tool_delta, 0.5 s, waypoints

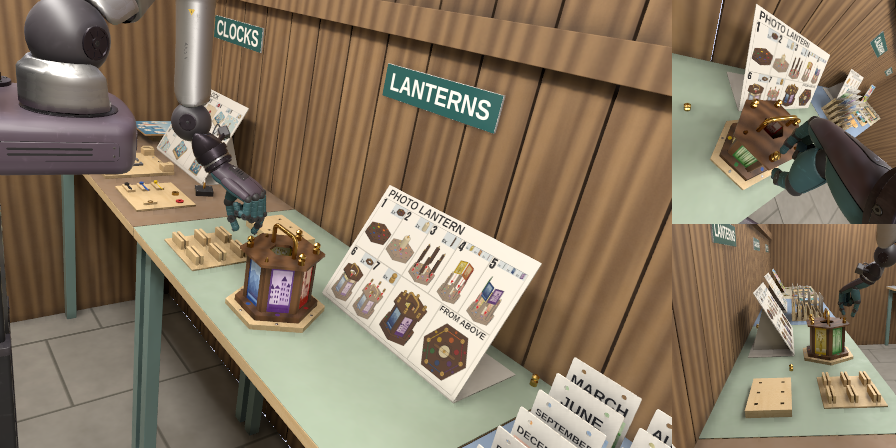R -117 463 1067, 6 100 -1, 98 -6 -19, 13, tips 15 27 124, 15 66 126, 6 44 74, -10 40 66, -22 39 60. Base. Camera 646, 6 37 93, 99 -16 0

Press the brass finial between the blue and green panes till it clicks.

R500493513500501500498t500500500i500500500m500500500r500500500l500500500 B500500500
